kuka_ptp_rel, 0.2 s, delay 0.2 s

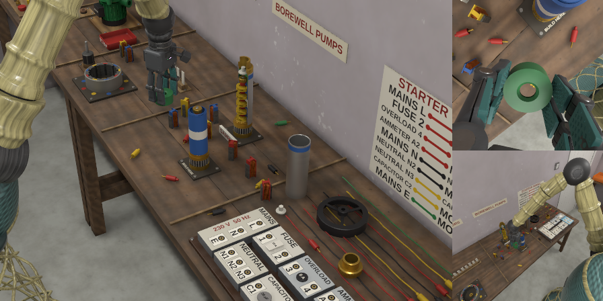R joints 148 5 20 115 -23 -38 109, 650 -80 216, 0 0 -100, -97 -26 0, 50. Torso joints 638. Base. Camera -387 -1409 1248, 56 58 -59, 72 -70 -1

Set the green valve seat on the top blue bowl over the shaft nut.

PTP_REL {A1 1.36, A2 2.96, A3 -1.81, A4 -0.81, A5 -1.03, A6 -2.49, A7 -2.49}
GRIP(40.9)
